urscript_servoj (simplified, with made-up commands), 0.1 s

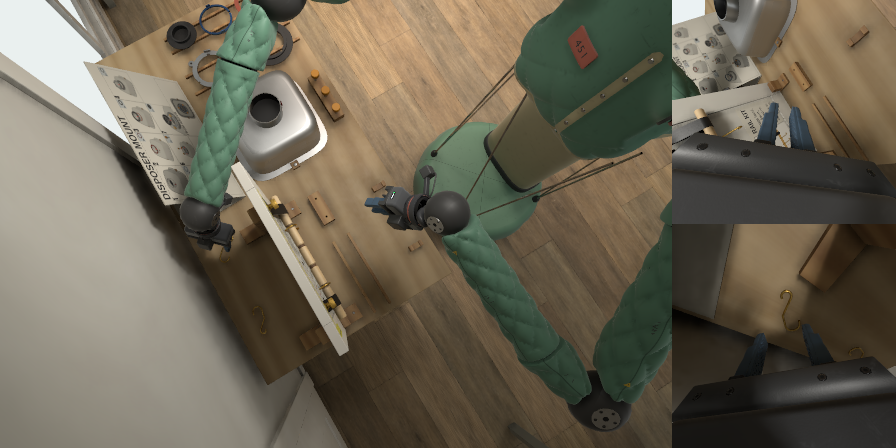R joints 80 28 -108 64 94 -50 -8, 988 -175 61, 18 18 -97, -70 71 0, 50. L joints 50 40 -70 133 40 -69 117, 597 -23 251, 42 -51 -75, -36 66 -66, 17. Torso joints 783. Base. Camera 769 112 1261, -7 -14 -99, -86 51 -1
right: servoj([1.3999, 0.4817, -1.8898, 1.1222, 1.6388, -0.8811, -0.1432])
right: rq_move(140)
left: servoj([0.8811, 0.7035, -1.2174, 2.3245, 0.6897, -1.2065, 2.0354])
left: rq_move(216)
set_torso([0.783])
set_base([0.000, 0.000, 0.0000])

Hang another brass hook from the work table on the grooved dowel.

right: servoj([1.3933, 0.4765, -1.8875, 1.1122, 1.6398, -0.8798, -0.1483])
right: rq_move(221)
